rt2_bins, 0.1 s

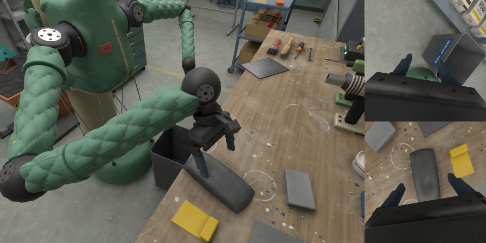R 843 -362 962, 36 -9 -93, -25 -97 0, 110. L 431 359 554, 26 -14 -95, 35 -91 23, 66. Camera 916 -712 1432, -34 64 -69, 88 48 1

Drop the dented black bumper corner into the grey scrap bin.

0 130 128 127 128 129 127 0 128 128 128 128 128 128 103
